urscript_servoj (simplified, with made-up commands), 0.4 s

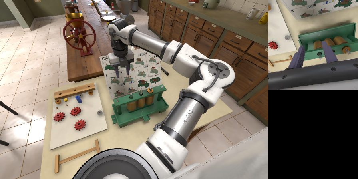R joints 71 102 -81 104 -77 97 34, 701 -149 271, 0 0 -100, 0 -100 0, 46. Torso joints 669. Base. Head -22 49. Camera 243 -29 678, 61 -25 -75, -37 -93 0
servoj([1.2392, 1.7729, -1.4071, 1.8083, -1.3352, 1.6843, 0.5941])
rq_move(149)
set_torso([0.669])
set_base([0.000, 0.000, 0.0000])
set_head([-0.3834, 0.8494])

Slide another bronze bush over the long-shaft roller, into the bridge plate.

servoj([0.9994, 1.7339, -1.5090, 1.7006, -1.4048, 1.6040, 0.7051])
